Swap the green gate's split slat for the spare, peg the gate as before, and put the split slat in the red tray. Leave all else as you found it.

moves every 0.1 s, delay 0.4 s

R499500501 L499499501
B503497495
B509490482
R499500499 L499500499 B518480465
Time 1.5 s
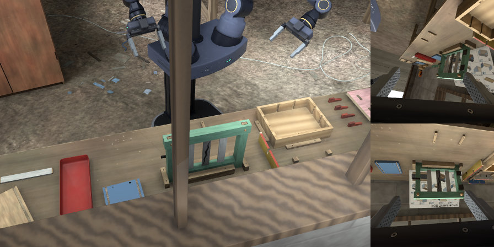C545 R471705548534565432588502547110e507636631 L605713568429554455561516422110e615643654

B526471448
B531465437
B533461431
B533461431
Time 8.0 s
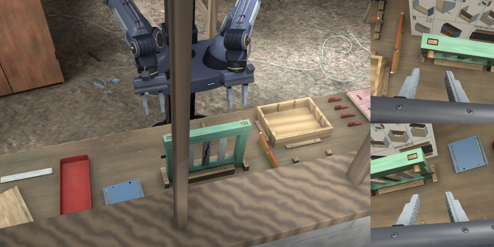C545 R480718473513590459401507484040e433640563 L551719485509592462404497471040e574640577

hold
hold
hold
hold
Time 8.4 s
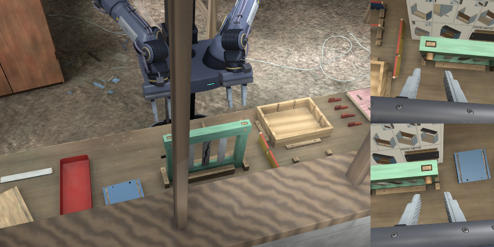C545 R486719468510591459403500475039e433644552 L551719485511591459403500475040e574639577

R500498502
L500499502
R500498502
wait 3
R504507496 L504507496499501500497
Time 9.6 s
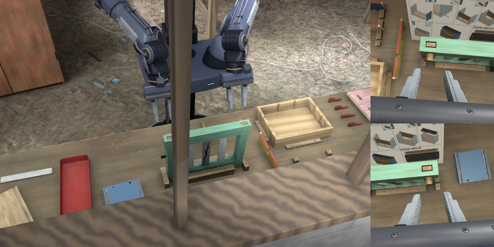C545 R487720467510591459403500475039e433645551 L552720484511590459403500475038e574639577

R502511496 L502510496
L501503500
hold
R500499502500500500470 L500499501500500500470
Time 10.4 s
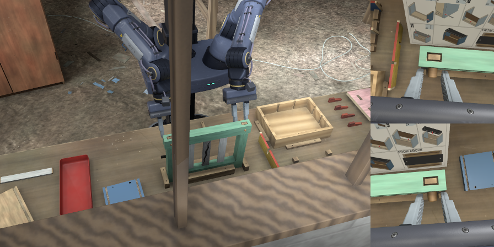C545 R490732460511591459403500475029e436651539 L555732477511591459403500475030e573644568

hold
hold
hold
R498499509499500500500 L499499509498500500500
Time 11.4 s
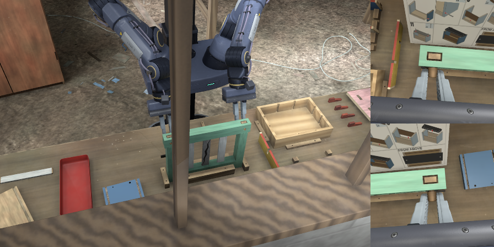C545 R489732463511590458403500474014e435649543 L555732480511590457403500475014e572643571

R494513524501500500500 L495514524501500500500
R496525516502500500500 L497526517502500500500
R498537510504500501500e498510480 L497537510504500501500
R499548505505500501500e499517467 L499548505505500501500
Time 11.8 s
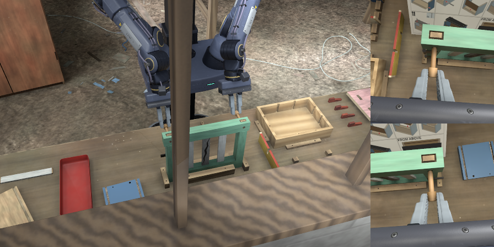C545 R486732473511589457403500475014e434644552 L552732490511589456403499475014e572639578

R499554503505500501500e502521461 L500554503505500501500
R500557503504500501500e506524459 L500557503505500501500
R500557503505500502500 L500557503505500502500
R500553503505500502500 L500554503504500502500
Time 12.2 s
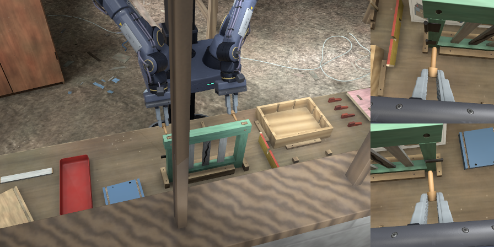C545 R485744480510591460403500474014e434646547 L550744497511591460403500474014e568641573

R500546502504500501500 L500546503503500501500
R500536503 L499536503503500501500
R500527503502500500500 L500527502
R501517502 L501518501
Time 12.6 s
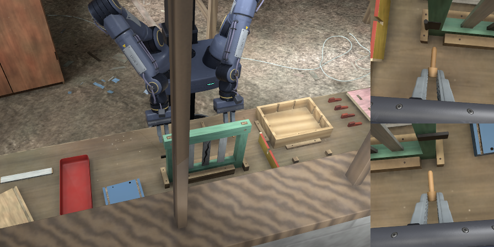C545 R484765481509594466403500475014e436654535 L550765498509594466403500474014e563647562

R500512501501500501514 L500512501500501500514
R500505501 L500505501
R500501501
hold
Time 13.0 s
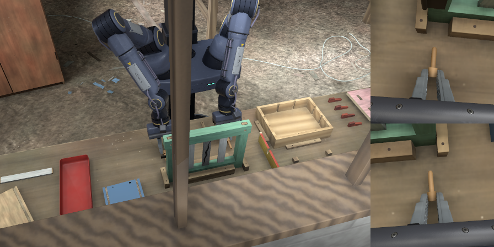C545 R484781481508595470403500474014e439663524 L550781498508595470403500474014e557656552

hold
hold
hold
hold
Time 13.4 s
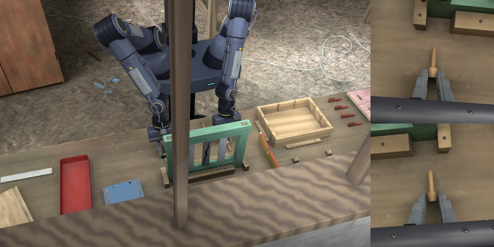C545 R484784481507595471403500474028e440665522 L550784498508595470403500475014e555658550

R501495501 L500488501500502500500
R501491501 L500475500500504500500e526487511
R501486501 L498461499499509501503
R501483501 L497455498498514502506
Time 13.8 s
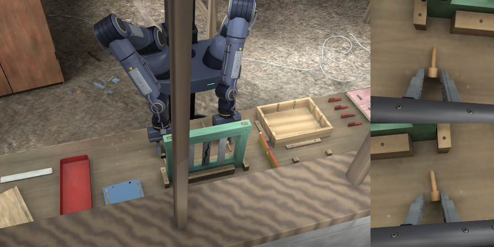C545 R484784481507595471403500474028e440665522 L550784498508595470403500475028e555658550

R501479501499500500500 L494456496498517502500
R503477501497500499503 L492461494498519501511
R507476500495500498500e498488513 L491464493497520501500
R511478500493500498504e502488511 L491464493497520502504
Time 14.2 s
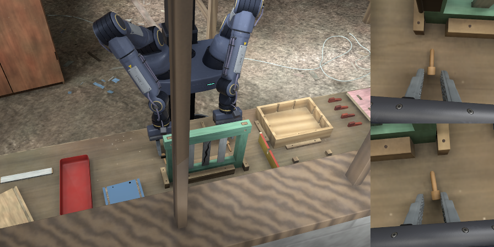C545 R484781481507595471403500474028e439663524 L549775498505595469402499481028e564654555

R513483500491500498500e506490508 L491464494497520502500
R514487500490500498506 L491464494498520502504
R513489499490500497500 L491464494498520502500
R513489499491500497500 L491464493497520502504
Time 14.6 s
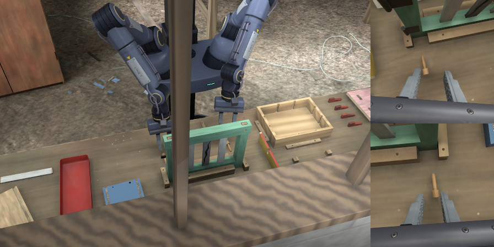C545 R485773481509594468403500474028e438658529 L546759496495594466400498507039e578649563

R513490500491500498500 L490466494497519501500
R513489500490500498504 L490466493497520501503
R513489500490500498500 L491469491498520502500
R512489499491500497500 L492474487498520502500
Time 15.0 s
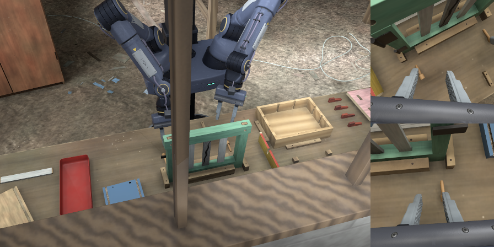C545 R491767481511589456403500475034e441654532 L542744493483592466406496535047e589648568

R513489500491500497500 L492479482497520502500
R513488500490500497503 L491484478497520502500
R514489500490500498500 L492489475497519502500
R513489499490500498500 L492491472497520501500
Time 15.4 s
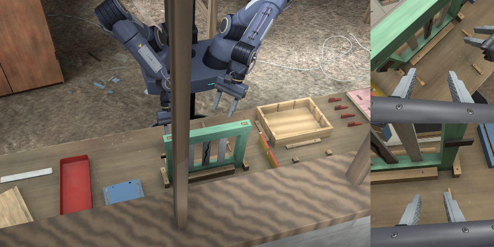C545 R496763480514582444403500475038e441654532 L539731489472591469420496559054e595650570

R513489500491500498500 L493492470497520501500
R511490500492500498503 L492492471497519501500
R511491501492500498500 L491495472497519502500
R508492501493500498500 L489500475498517502500
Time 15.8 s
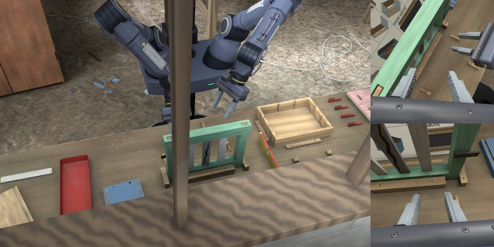C545 R501758480517573434403500475041e441656530 L535724480462589475439496579054e597658562

R507492501494500498500 L486512482498511501500
R507493500495500498500 L484522489499505500497
R506494501496500499500 L485525495
R505496501497500499500 L489521497
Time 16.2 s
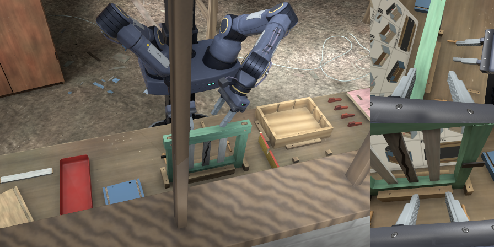C545 R506754480519564426403500475044e443658527 L532721468454587484464499593054e593669549

L493512500
R501499501499500500500
hold
hold
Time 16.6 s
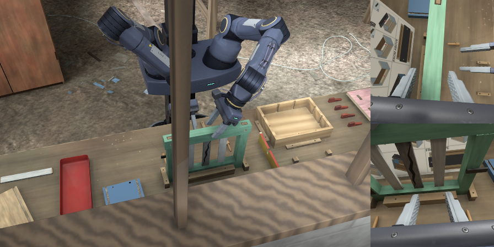C545 R509752479521559422403500475044e444660525 L526728462452587488474499597054e587677541

hold
hold
L500499501500500500460
L500499501500500500460
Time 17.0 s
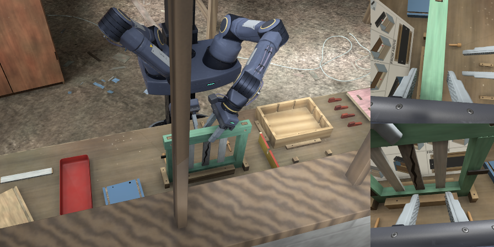C545 R509751479521557421403500475044e444660525 L524732462452587488474499597051e586678540

L500499501500500500460
hold
hold
L500499501499500500462
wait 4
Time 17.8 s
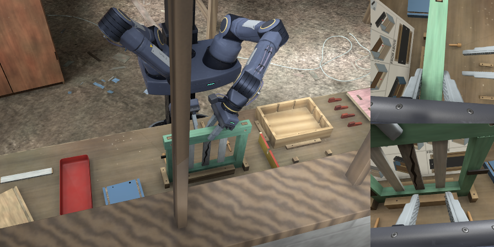C545 R509751479521557421403500475044e444660525 L524731462452587488474499597032e586678540

hold
L500499501500500500500
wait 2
L500491502
L500482502
L500475501
L501473501
L501472501
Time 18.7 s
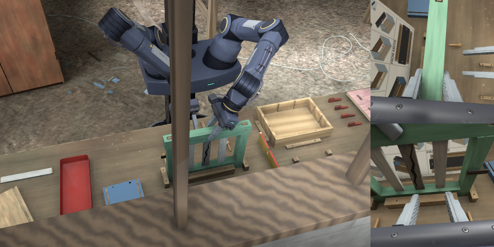C545 R509751479521557421403500475044e444660525 L524731462452587488474499597032e586678540

R501498501 L502470502
R508494497 L510465502
R517489491 L520463501
R527484484 L529466501
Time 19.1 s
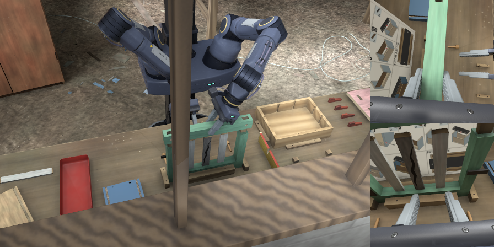C545 R509751479521557421403500475044e444660525 L524723462452587487474500597032e584676541

R530482480 L531474502
R526485477 L528481502
R517491476 L520487501
R510496476 L510492501
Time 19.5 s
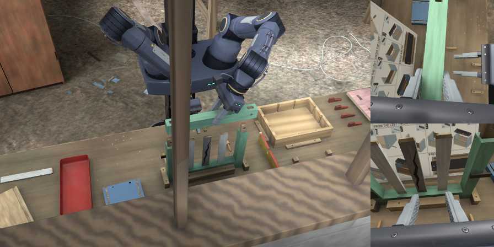C545 R512749477521557420403500475044e446659525 L528710462452587487474500597032e582672542

R506499480500500500500
R503499488
L500499502
hold
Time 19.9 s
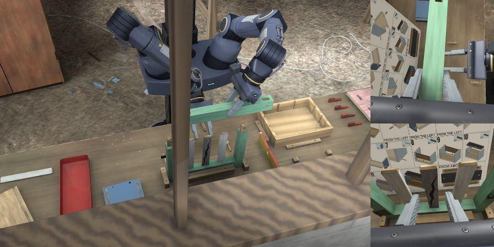C545 R522744468521557421403500475044e452659523 L539702462452587487474500597032e583671544

R499499502500500500460
R499500501500500500460
R500500501500500500460
R500499501500500500461
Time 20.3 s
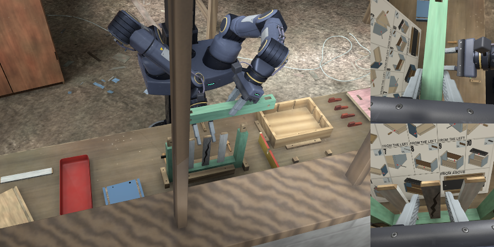C545 R524744462521557421403500475044e453661522 L540701462452587487474500597032e583671544

hold
hold
hold
hold
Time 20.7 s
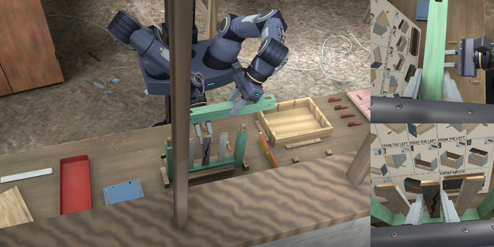C545 R524744462521557421403500475027e452661522 L540701462452587487474500597032e583671544

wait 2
R500491501
R500483501
R500478502
R500478502
R499480506
R497482513501501499500
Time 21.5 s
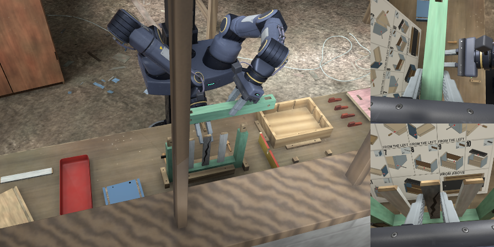C545 R524742462521558421403500475026e452660523 L540701462452587487474500597032e583671544

R494489527504503498500
R490495538506505497500
R489502536509508495500
R489505526512510493500
